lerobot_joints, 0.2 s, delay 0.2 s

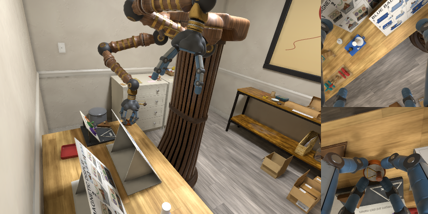R joints 30 77 -129 125 45 -68 79, 436 -49 84, 13 4 -99, 85 51 13, 41, tips 0 -31 178, 30 0 177, 0 30 178, -31 0 178. L joints -25 108 73 125 -102 -96 -12, 490 506 581, 21 -1 -98, 0 -100 1, 195, tips 0 110 179, 110 0 179, 0 -110 179, -110 0 179. Torso joints 514. Base. Camera 930 1010 772, -54 -73 -43, -83 55 10
{"right_j1.pos": 30.1, "right_j2.pos": 76.5, "right_j3.pos": -129.2, "right_j4.pos": 124.6, "right_j5.pos": 45.5, "right_j6.pos": -68.3, "right_j7.pos": 79.0, "right_grip.pos": 21, "right_thumb_x.pos": 0.0, "right_thumb_y.pos": -30.8, "right_thumb_z.pos": 177.9, "right_index_x.pos": 30.5, "right_index_y.pos": 0.1, "right_index_z.pos": 177.5, "right_middle_x.pos": -0.1, "right_middle_y.pos": 30.3, "right_middle_z.pos": 177.7, "right_ring_x.pos": -30.7, "right_ring_y.pos": 0.1, "right_ring_z.pos": 177.5, "left_j1.pos": -24.9, "left_j2.pos": 108.1, "left_j3.pos": 73.2, "left_j4.pos": 124.7, "left_j5.pos": -102.3, "left_j6.pos": -96.2, "left_j7.pos": -12.4, "left_grip.pos": 100, "left_thumb_x.pos": 0.0, "left_thumb_y.pos": 109.8, "left_thumb_z.pos": 178.8, "left_index_x.pos": 109.9, "left_index_y.pos": 0.0, "left_index_z.pos": 178.8, "left_middle_x.pos": 0.0, "left_middle_y.pos": -109.9, "left_middle_z.pos": 178.8, "left_ring_x.pos": -109.8, "left_ring_y.pos": 0.0, "left_ring_z.pos": 178.8, "t1.pos": 514.0, "forward.pos": 0.0, "left.pos": 0.0, "turn_left.pos": 0.0}

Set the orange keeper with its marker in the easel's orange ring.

{"right_j1.pos": 41.9, "right_j2.pos": 72.3, "right_j3.pos": -131.4, "right_j4.pos": 133.0, "right_j5.pos": 22.2, "right_j6.pos": -77.1, "right_j7.pos": 99.8, "right_grip.pos": 14, "right_thumb_x.pos": 0.0, "right_thumb_y.pos": -22.5, "right_thumb_z.pos": 174.4, "right_index_x.pos": 18.3, "right_index_y.pos": 0.0, "right_index_z.pos": 172.2, "right_middle_x.pos": -0.1, "right_middle_y.pos": 17.6, "right_middle_z.pos": 172.4, "right_ring_x.pos": -18.5, "right_ring_y.pos": 0.2, "right_ring_z.pos": 172.3, "left_j1.pos": -24.9, "left_j2.pos": 108.1, "left_j3.pos": 73.1, "left_j4.pos": 124.6, "left_j5.pos": -102.3, "left_j6.pos": -96.2, "left_j7.pos": -12.3, "left_grip.pos": 100, "left_thumb_x.pos": 0.0, "left_thumb_y.pos": 109.8, "left_thumb_z.pos": 178.8, "left_index_x.pos": 109.9, "left_index_y.pos": 0.0, "left_index_z.pos": 178.8, "left_middle_x.pos": 0.0, "left_middle_y.pos": -109.9, "left_middle_z.pos": 178.8, "left_ring_x.pos": -109.9, "left_ring_y.pos": 0.0, "left_ring_z.pos": 178.8, "t1.pos": 513.5, "forward.pos": 0.0, "left.pos": -0.2, "turn_left.pos": 0.0}
